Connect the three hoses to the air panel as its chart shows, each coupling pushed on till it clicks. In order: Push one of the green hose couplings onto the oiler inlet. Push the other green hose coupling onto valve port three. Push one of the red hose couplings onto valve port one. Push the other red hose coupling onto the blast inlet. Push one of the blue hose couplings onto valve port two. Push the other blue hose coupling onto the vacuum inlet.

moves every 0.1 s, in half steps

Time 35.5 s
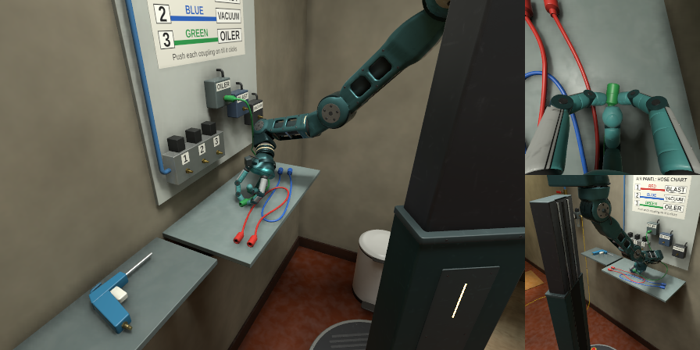C527 R487628450459583462451515586020t500482646i514508650m518489599e552557453

R502494498500502502500
R506486497500508504500
R515480490501514504500
R526476483501522506500
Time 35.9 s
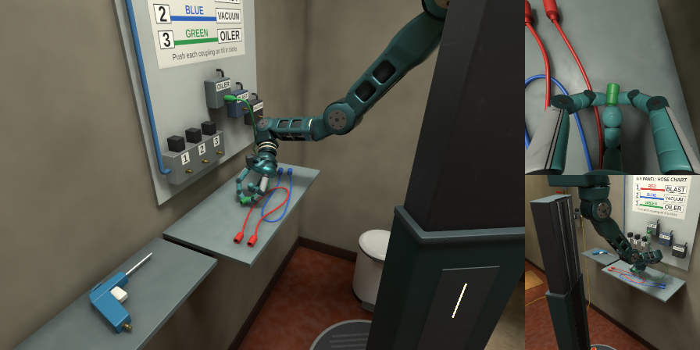C527 R488625450456583465455513588020t500482646i514508650m518489599e558562450

R539472477503532506500
R550464474503540504500
R545452475504546499500
R535442480503552494500
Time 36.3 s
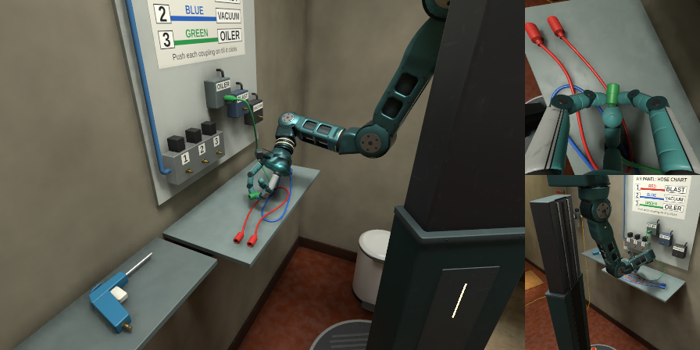C527 R496618445447583481480510598020t500483646i514508650m518489599e578573436

R512436487500558496500
R493436495500560498500
R478436499498562498500
R473436503496562500500
